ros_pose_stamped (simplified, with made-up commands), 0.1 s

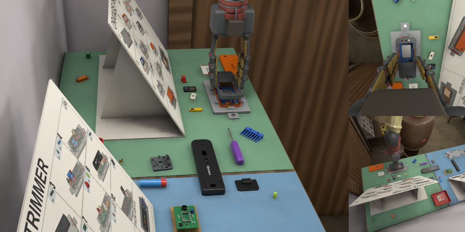R 358 -390 856, -1 0 -100, 97 -23 -1, 51. Base. Camera 839 572 1418, -29 -80 -53, -94 33 2
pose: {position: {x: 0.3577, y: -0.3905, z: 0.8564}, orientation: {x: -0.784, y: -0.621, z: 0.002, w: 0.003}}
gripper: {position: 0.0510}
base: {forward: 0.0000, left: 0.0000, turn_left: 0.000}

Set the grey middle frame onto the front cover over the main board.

pose: {position: {x: 0.3567, y: -0.3916, z: 0.8544}, orientation: {x: -0.784, y: -0.621, z: -0.001, w: 0.003}}
gripper: {position: 0.0423}
base: {forward: 0.0001, left: 0.0001, turn_left: 0.000}
